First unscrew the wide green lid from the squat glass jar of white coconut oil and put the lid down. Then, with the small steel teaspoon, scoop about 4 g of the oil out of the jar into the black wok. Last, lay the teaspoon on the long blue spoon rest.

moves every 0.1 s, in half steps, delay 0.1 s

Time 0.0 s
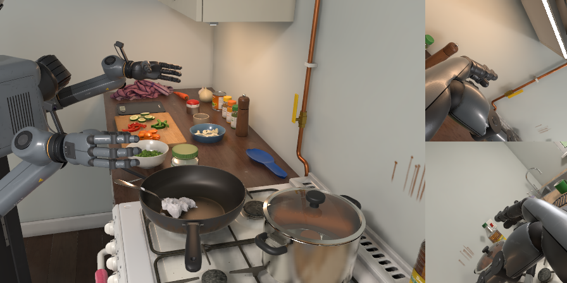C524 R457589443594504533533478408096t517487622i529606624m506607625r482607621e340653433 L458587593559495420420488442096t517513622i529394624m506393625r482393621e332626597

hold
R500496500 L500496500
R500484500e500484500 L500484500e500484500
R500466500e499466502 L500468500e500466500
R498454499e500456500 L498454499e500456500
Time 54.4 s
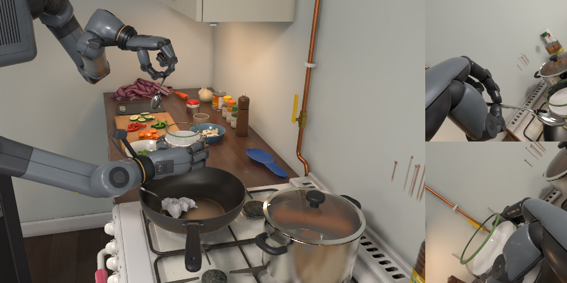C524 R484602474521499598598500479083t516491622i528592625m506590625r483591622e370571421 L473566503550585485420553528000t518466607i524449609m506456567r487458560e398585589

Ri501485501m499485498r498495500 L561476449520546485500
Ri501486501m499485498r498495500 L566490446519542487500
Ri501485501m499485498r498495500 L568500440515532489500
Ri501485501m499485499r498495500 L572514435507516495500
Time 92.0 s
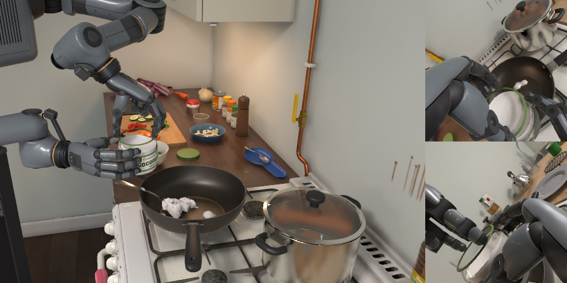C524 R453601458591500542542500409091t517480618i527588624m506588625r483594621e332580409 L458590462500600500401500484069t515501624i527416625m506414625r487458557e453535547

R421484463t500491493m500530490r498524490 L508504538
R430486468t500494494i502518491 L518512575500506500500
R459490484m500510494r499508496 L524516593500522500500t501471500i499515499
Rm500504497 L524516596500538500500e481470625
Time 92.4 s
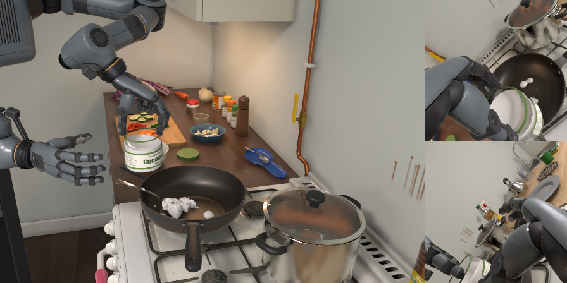C524 R436598449591500542542500409096t517473615i531620614m506621615r480622611e316573402 L460591469500600500401500486069t518500625i527415625m506414625r486457557e453535555

R500498503r500501499 L522514592500544500500e470454626
L521514588500546500500
L519514586500546500500
L519516586500546500500
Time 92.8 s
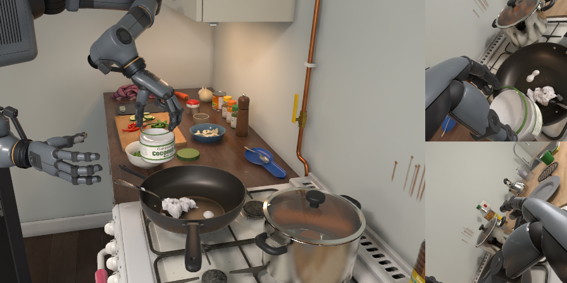C524 R435597449591500542542500409096t517469610i531624612m506625612r480625609e315572401 L466596492500600500402500522069t518500625i527415625m506414625r486457557e447527583

L519520586500546500500
L520524585500546500500t500471500i499515499
L521530580500546500500
L521536575500546500500
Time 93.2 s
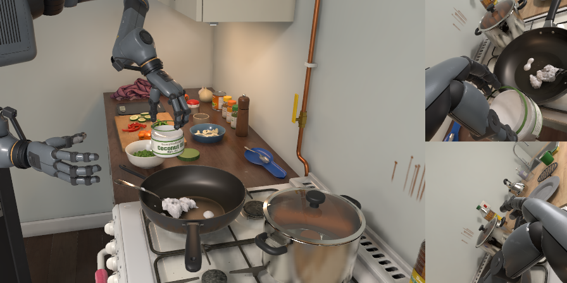C524 R435597449591500542542500409096t517469610i531624612m506625612r480625609e315572401 L471601510501600500416501554069t517500625i527415625m506414625r486457557e432516602

L519542568500546500500
L516544563499546502500
L512546557500544503500
L513544553500542500500
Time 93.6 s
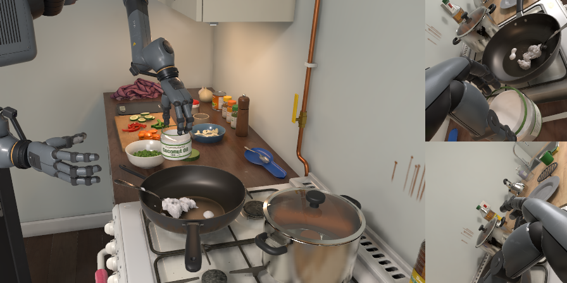C524 R435597449591500542542500409096t517469610i531624612m506625612r480625609e315572401 L474611525500600500440500580069t516500625i527415625m506414625r486457557e425511608

L512534539500532500500
L506520524500520500500
L504512514501516498500
L503512515501514498500t503471500m500514498e521478475
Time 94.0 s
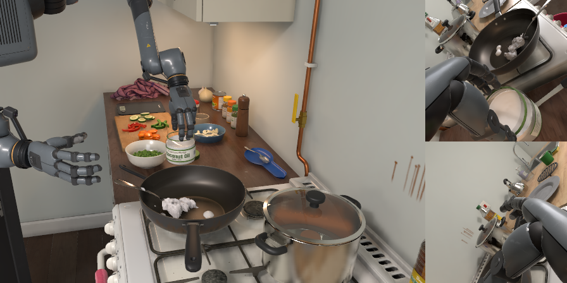C524 R435597449591500542542500409096t517469610i531624612m506625612r480625609e315572401 L477619532500600499459501591069t516500625i527415625m506414625r486457557e427510606

L506510518501512498500e520472473
L508510522504512498500e513490482
L503512518503514500500e508504494
L501520524502524501500e504520501
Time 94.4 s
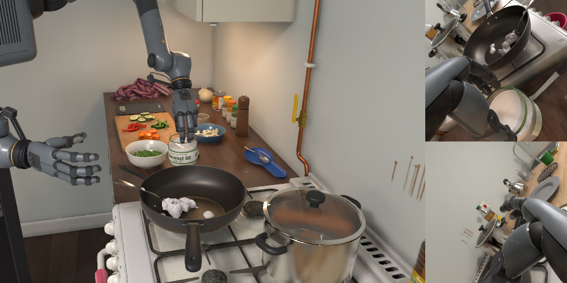C524 R435597449591500542542500409096t517469610i531624612m506625612r480625609e315572401 L478622537501600501467500595069t516500625i527415625m506414625r486457557e431507602

L506528531499532502500e506534502
L507536535499536502500
L508540525500542500500
L504544517500540500500
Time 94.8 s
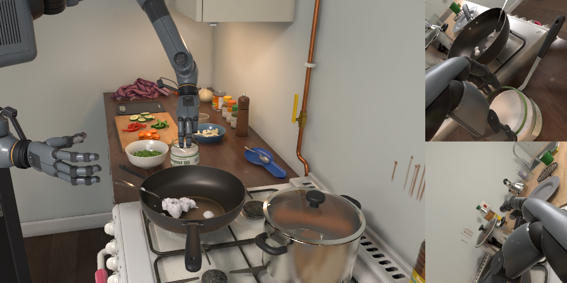C524 R435597449591500542542500409096t517469610i531624612m506625612r480625609e315572401 L479630543501600500491500600069t516500625i527415625m506414625r486457557e433514601

R498500499 L501544506500526500500
Re500498500 L499538502500512500500e509538492
L497526500e500528500
L496516502e499514502
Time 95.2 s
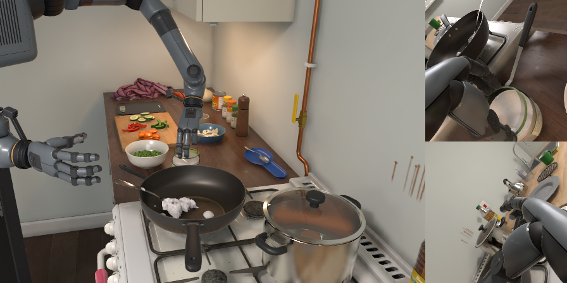C524 R435598449591500542542500409096t517469610i531624612m506625612r480625609e315572401 L480639544500600499508501600069t516500625i527415625m506414625r486457557e437523598

Le499506502
L497508503
hold
hold
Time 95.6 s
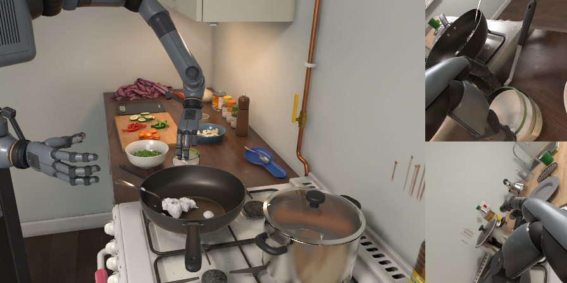C524 R434597449591500542542500409096t517469610i531624612m506625612r480625609e315572401 L480640544501600500508500600069t516500625i527415625m506414625r486457557e437525598

hold
hold
hold
R504500501
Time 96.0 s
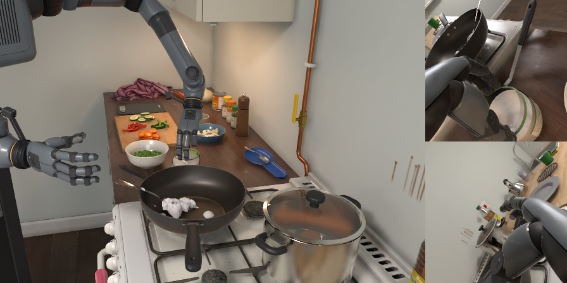C524 R434597449591500542542500409096t517469610i531624612m506625612r480625609e315572401 L480640544501600500508500600069t516500625i527415625m506414625r486457557e437525598

Lt504471500i499515499m500514497
hold
hold
L496504505t502481501i499510500m500509499
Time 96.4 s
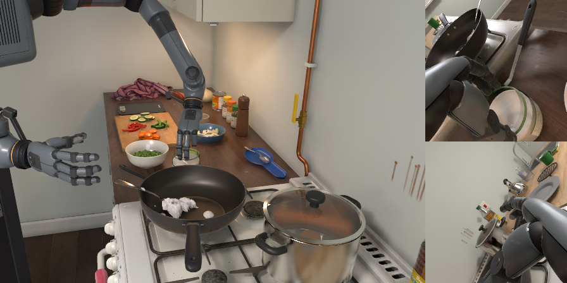C524 R435598449591500542542500409096t517469610i531624612m506625612r480625609e315572401 L480640544501600500508500600069t516500625i527415625m506414625r486457557e437525598

L497498503t500496501i500502500m500502500
L497480503t500501500i500499500m500499500
L495458503500500500500t500501500i500499500m500499500
L483440502499500494500t500501500i500498500m500498500
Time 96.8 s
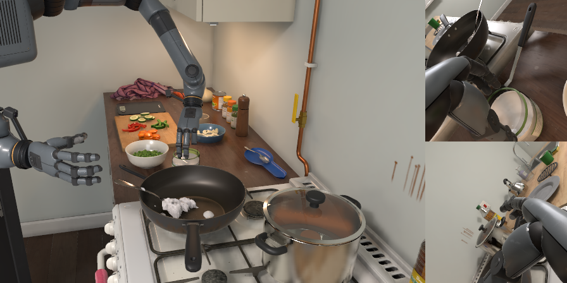C524 R435598449591500542542500409096t517469610i531624612m506625612r480625609e315572401 L480637544500600500508500600072t516501625i527413625m506412625r486457557e436524599

L462440502499500492500t500506499i501492500m500492500r500501503
L438450506499500486500t501509498i501489500m500487500r500501505
L420460509498500480500t501507498r500501505
L410464508498500477500t501503500i501494500r500501505
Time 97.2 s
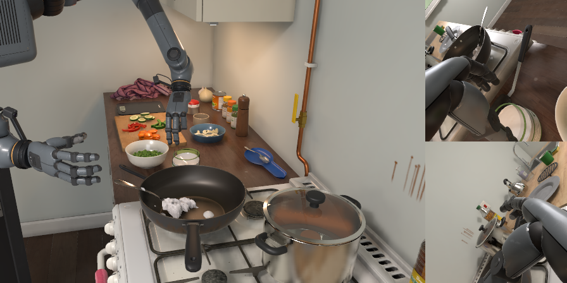C524 R435597449591500542542500409096t517469610i531624612m506625612r480625609e315572401 L470625545509600499508500600089t517508623i528404625m506402625r487458560e428513606

L413464508498500477500t500499501r500501505
L432472503497502482500t500498501r500501504
L453482500499502489500
L466488500499500492500
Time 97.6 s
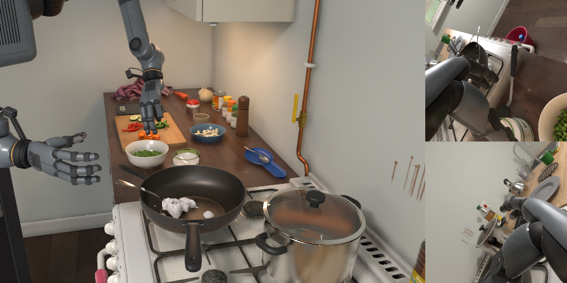C524 R435597449591500542542500409096t517469610i531624612m506625612r480625609e315572401 L454618547525597498509500600093t517508623i528400625m506399625r487459566e413501613

L470488501499500492500
L467486501499500492500e488468493
L473490501499500494500e499474489
hold
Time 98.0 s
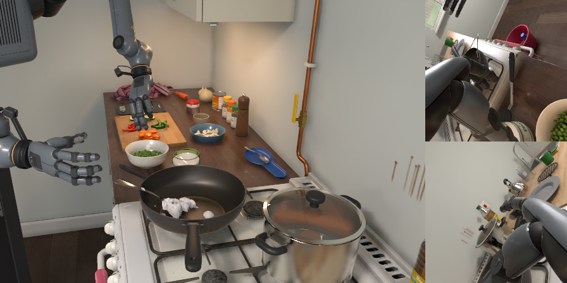C524 R435597449591500542542500409096t517469610i531624612m506625612r480625609e315572401 L447615547530595497508500600092t517508624i528400625m506399625r487459566e409495612

hold
hold
hold
hold
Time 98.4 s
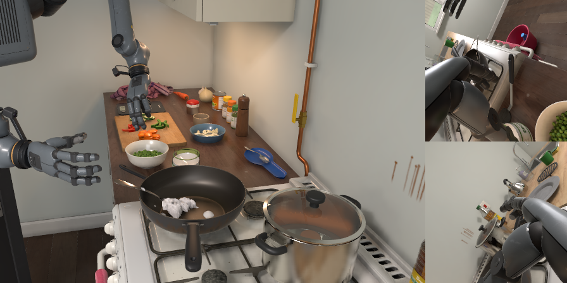C524 R435598449591500542542500409096t517469610i531624612m506625612r480625609e315572401 L447615547531595497508500600092t517508624i528400625m506399625r487459566e409494612

hold
L499500502
hold
hold
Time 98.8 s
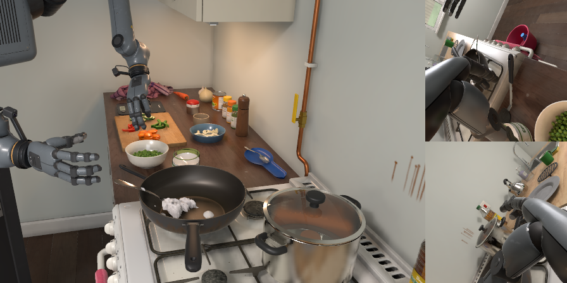C524 R435597449591500542542500409096t517469610i531624612m506625612r480625609e315572401 L447615547531595497508500600092t517508624i528400625m506399625r487459566e409494612

hold
hold
hold
hold
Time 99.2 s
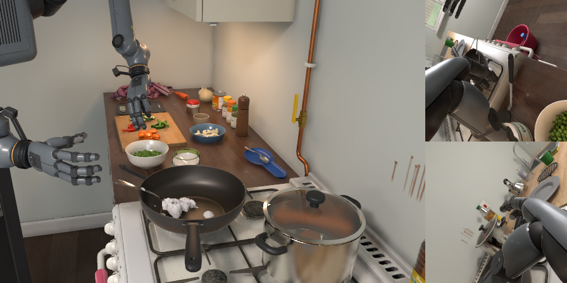C524 R435597449591500542542500409096t517469610i531624612m506625612r480625609e315572401 L447615547531595497508500600092t517508624i528400625m506399625r487459566e409494612

hold
hold
hold
hold
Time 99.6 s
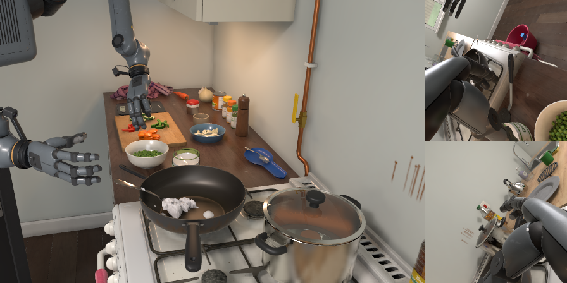C524 R435597449591500542542500409096t517469610i531624612m506625612r480625609e315572401 L447615547531595497508500600092t517508624i528400625m506399625r487459566e409494612

hold
hold
hold
hold
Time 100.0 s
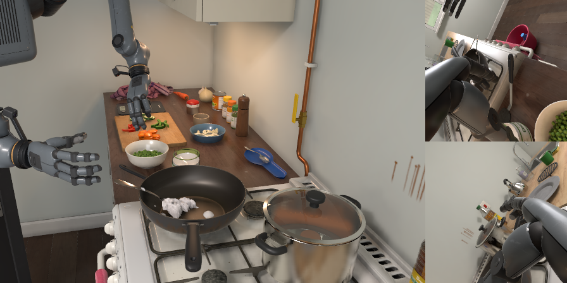C524 R435597449591500542542500409096t517469610i531624612m506625612r480625609e315572401 L447615547531595497508500600092t517508624i528400625m506399625r487459566e409494612

hold
hold
hold
hold
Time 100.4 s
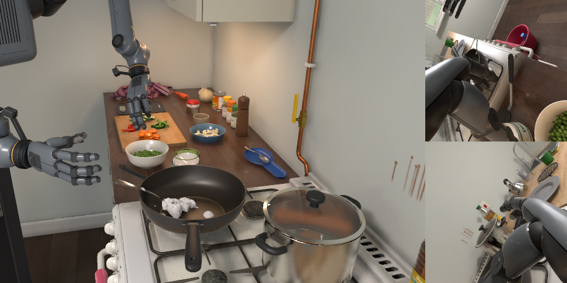C524 R435597449591500542542500409096t517469610i531624612m506625612r480625609e315572401 L447615547531595497508500600092t517508624i528400625m506399625r487459566e409494612

done
